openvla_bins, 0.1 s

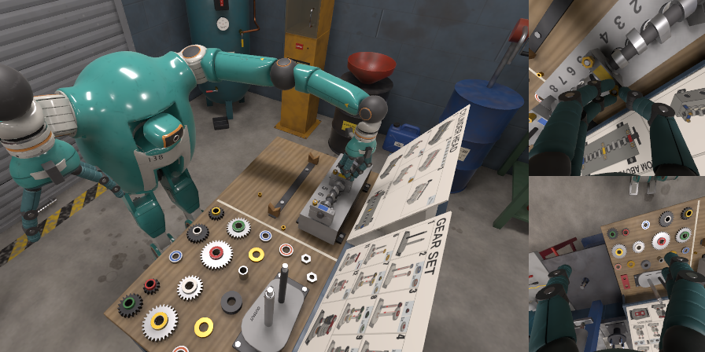R -340 61 543, -1 72 70, 69 -51 52, 126, tips 0 -75 146, 12 74 147, -12 74 147. L 279 -4 944, -2 72 69, 96 -17 21, 2, tips 0 11 145, 12 -11 146, -12 -7 146. Base. Camera 1629, 1 -72 -70

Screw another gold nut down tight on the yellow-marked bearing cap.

128 128 128 128 128 128 255 128 128 128 128 128 128 128 128 128 128 129 128 126 161 160 0 128 128 128 128 128 128 128 128 128 128 128 128
